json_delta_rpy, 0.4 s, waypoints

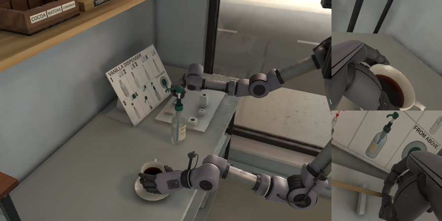R 724 -296 825, -2 -7 -100, 88 -48 2, 0, tips 15 37 109, 21 51 109, 5 45 65, -12 42 57, -28 39 52. L 659 320 871, 69 -57 -44, -65 -76 -2, 84, tips 14 3 125, 25 -98 126, 5 -94 126, -15 -91 121, -37 -90 109. Base. Camera 389 1059 1694, 24 -79 -57, -96 -29 0

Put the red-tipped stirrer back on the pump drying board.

{"right": {"position": {"x": -0.3, "y": 0.2, "z": -11.2}, "rotation": {"roll": -0.5, "pitch": -0.6, "yaw": 0.3}, "thumb": {"thumb_x": 1.1, "thumb_y": 5.6, "thumb_z": -3.6}, "index": {"index_x": -0.1, "index_y": -1.6, "index_z": -0.2}, "middle": {"middle_x": 0.0, "middle_y": 0.1, "middle_z": 0.0}, "ring": {"ring_x": 0.2, "ring_y": -0.8, "ring_z": 0.7}, "little": {"little_x": 0.4, "little_y": -0.7, "little_z": 0.6}}, "left": {"position": {"x": 0.8, "y": 0.2, "z": -10.1}, "grip": 0.72, "thumb": {"thumb_x": 1.7, "thumb_y": -15.0, "thumb_z": 2.0}, "index": {"index_x": 5.2, "index_y": 8.1, "index_z": 1.0}, "middle": {"middle_x": -2.0, "middle_y": 11.5, "middle_z": -1.0}, "ring": {"ring_x": -0.2, "ring_y": 0.2, "ring_z": 0.0}, "little": {"little_x": -0.4, "little_y": 0.1, "little_z": 0.1}}, "base": {"forward": 0.2, "left": 0.2, "turn_left": 0.0}}
